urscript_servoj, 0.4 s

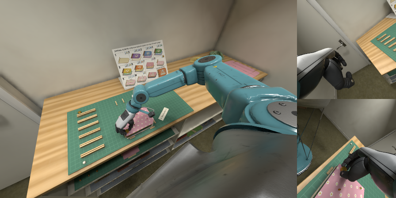R joints 80 48 -102 110 90 -38 -32, 393 -112 58, 0 -1 -100, 6 100 -1, 11, tips 15 33 124, 24 60 126, 6 59 125. L joints 77 95 -31 121 95 -91 29, 361 417 408, 0 0 -100, -100 0 0, 13, tips 17 -27 107, 17 -67 108, 6 -44 74. Torso joints 336. Base. Head -37 47. Camera 121 -48 572, 55 -41 -73, -60 -80 0
servoj([1.4032, 0.8310, -1.7838, 1.9171, 1.5766, -0.6694, -0.5531]) # right
rq_move(225) # right
set_thumb([0.015, 0.033, 0.124]) # right
set_index([0.024, 0.060, 0.126]) # right
set_middle([0.006, 0.059, 0.125]) # right
servoj([1.3478, 1.6497, -0.5381, 2.1180, 1.6601, -1.5890, 0.5083]) # left
rq_move(220) # left
set_thumb([0.017, -0.027, 0.107]) # left
set_index([0.017, -0.067, 0.108]) # left
set_middle([0.006, -0.044, 0.074]) # left
set_torso([0.336])
set_base([0.000, 0.000, 0.0000])
set_head([-0.6441, 0.8213])

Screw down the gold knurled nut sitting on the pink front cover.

servoj([1.2398, 0.8923, -1.6728, 2.1481, 0.7474, -0.7870, 0.5758]) # right
rq_move(255) # right
set_thumb([0.017, 0.047, 0.120]) # right
set_index([0.023, 0.052, 0.123]) # right
set_middle([0.006, 0.052, 0.122]) # right
set_index([0.018, -0.067, 0.108]) # left
set_base([0.000, 0.000, 0.0003])
